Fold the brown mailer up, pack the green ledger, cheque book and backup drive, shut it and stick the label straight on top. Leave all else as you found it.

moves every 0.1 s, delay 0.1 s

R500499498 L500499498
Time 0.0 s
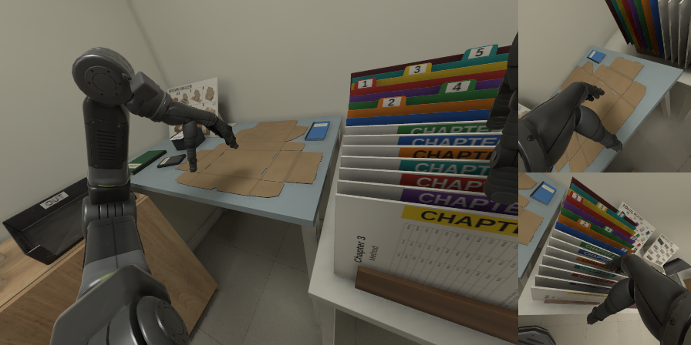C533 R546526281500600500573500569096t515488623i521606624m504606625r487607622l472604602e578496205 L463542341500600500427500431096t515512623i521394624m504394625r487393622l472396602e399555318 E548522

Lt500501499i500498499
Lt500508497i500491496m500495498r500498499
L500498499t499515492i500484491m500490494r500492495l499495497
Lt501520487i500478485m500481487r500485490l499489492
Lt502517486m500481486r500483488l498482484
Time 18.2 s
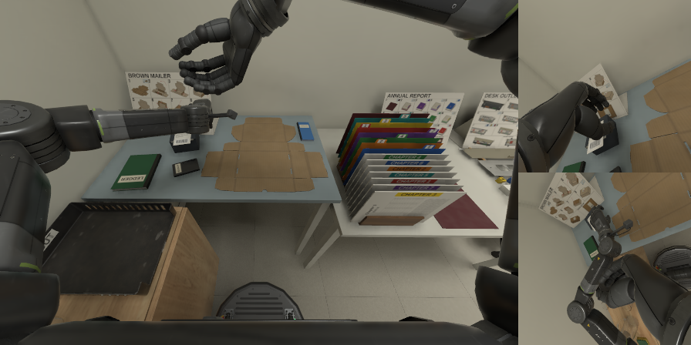C549 R467523335402509484501589545014t515532625i521561625m504561625r487562622l472564609e585510299 L451595400491588547517548414031t515476624i521430626m504430625r488429621l472427609e404543304 E500549

R519482528448528538500e523513496
R528487534446528538500
R536495540444529539500
R544503544444529540500
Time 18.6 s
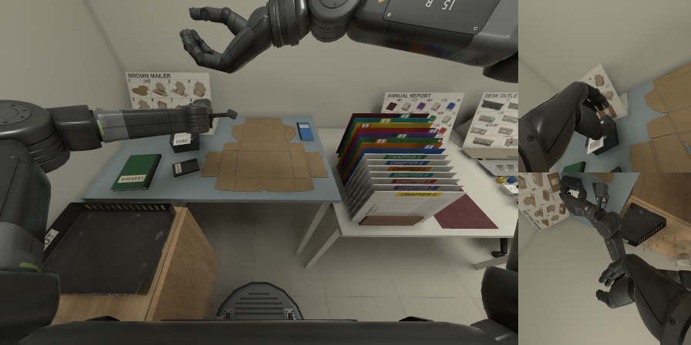C549 R475514349415463537455588483014t515532625i521561625m504561625r487562622l472564609e595515297 L451595400491588547517548414031t515476624i521430626m504430625r488430621l472427609e404543304 E500549

R549512543446528540500
R555522542447529542500
R559531538449529542500e520515492
R562539532452529542500e519513490
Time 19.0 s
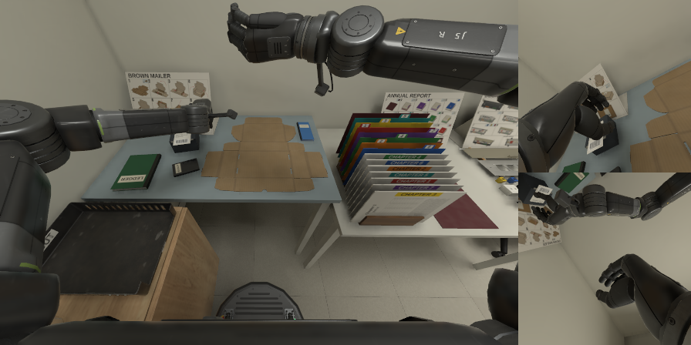C549 R497520370463481591408519466014t515532625i521561625m504561625r487562622l472564609e604521294 L451595400491588547517548414031t515476624i521430626m504430625r488430621l472427609e403543304 E500549

R563543524456530541500e517512490
R562549517460531539500e516512490
R561551509463532537500e515511490
R558552502467532535500e513509490
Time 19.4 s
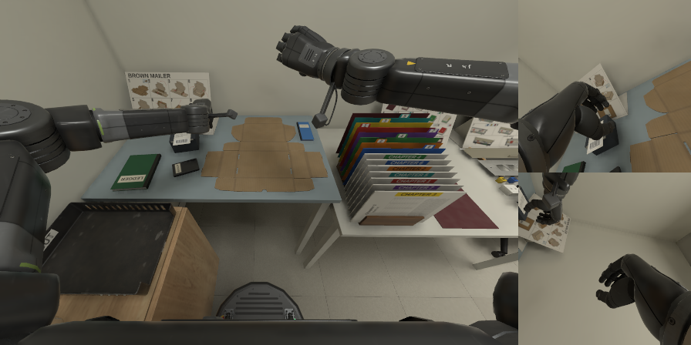C549 R524540382500535594413455517014t515532625i521561625m504561625r487562622l472564609e611527289 L451595400490588547517548414031t515476624i521430626m504430625r488430621l472427609e403543304 E500549

R553550495471532532500e512509491
R549549490475531528500e510509492
R544544486479529523500e509507492
R538540483482527520500e507506493
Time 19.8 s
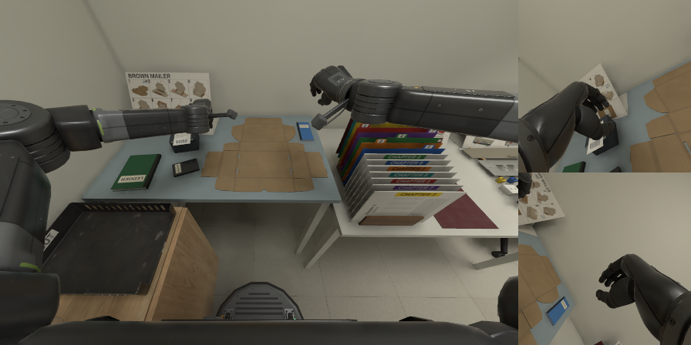C549 R548564380511575565460443572014t515532625i521561625m504561625r487562622l472564609e617531285 L451595400490588547517548414031t515476624i521430626m504430625r488430621l472427609e403543304 E500549

R532533482485524516500e506505494
R527528482488521513500e505504495
R521522484490518510500e503503497
R516517486492514507500e502502498
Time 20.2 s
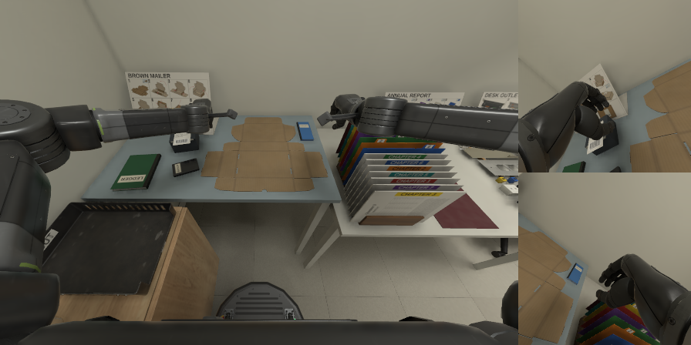C549 R563580372509590543503457590014t515532625i521561625m504561625r487562622l472564609e621534282 L451595400490588547517548414031t515476624i521430626m504430625r488429621l472427609e403543304 E500549

R510511490495510504500
R506505494497506502500
hold
R500499499500500500500
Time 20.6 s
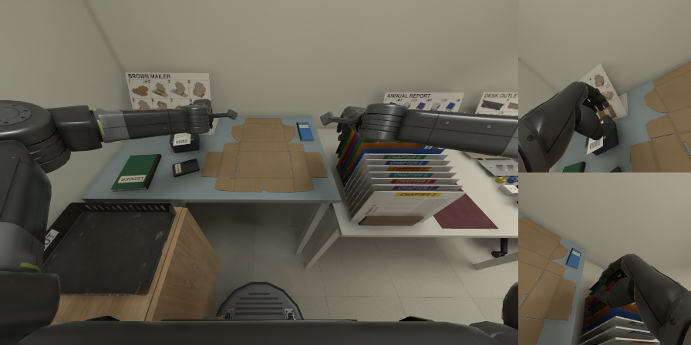C549 R568587367508594533521466592014t515532625i521561625m504561625r487562622l472564609e621535281 L451595400490588547517548414031t515476624i521430626m504430625r488430621l472427609e403543304 E500549

hold
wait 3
R498498499
hold
R498498499
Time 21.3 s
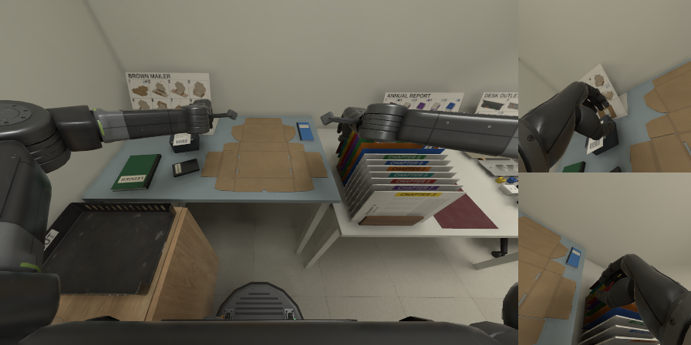C549 R568587367508594533521466592014t515532625i521561625m504561625r487562622l472564609e621535281 L451595400490588547517548414031t515476624i521430626m504430625r488430621l472427609e403543304 E500549

hold
hold
hold
R500509517 L499506506
R500519534 L500514514
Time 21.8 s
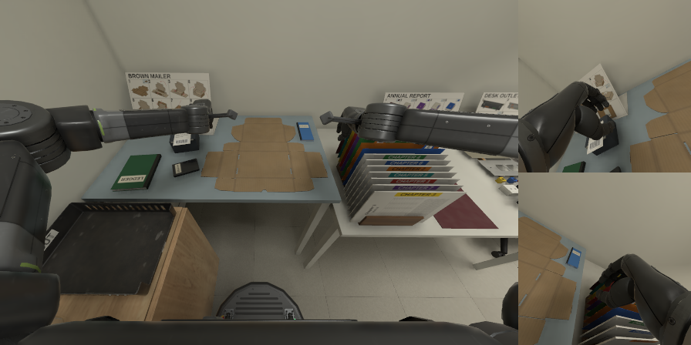C549 R568587367508594533521466592014t515532625i521561625m504561625r487562622l472564609e621535281 L451595400490588547517548414031t515476624i521430626m504430625r488430621l472427609e403543304 E500549

R500524543e480507526 L500519519500501500500
R500524544e478507526 L500518519
R500523542e477512526 L499517516
R500522541e475514526 L500516515
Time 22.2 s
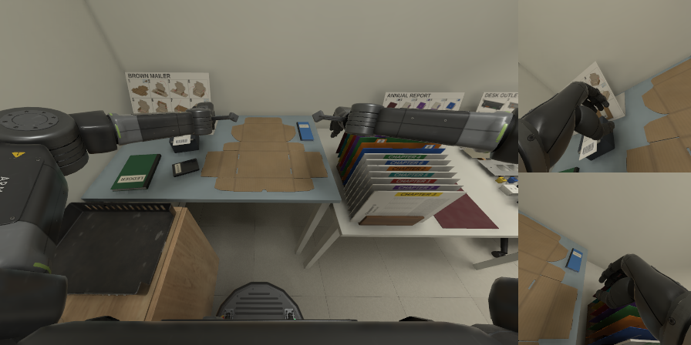C549 R568596384508594533521466592014t515532625i521561625m504561625r487562622l472564609e614537290 L451602407491588547517548414031t515476624i521430626m504430625r488430621l472427609e408548307 E500549

R500522542e472515526 L500517515501500500500
R500523542e470517525 L500517516
R500524542 L500518515
R501525540 L500520513
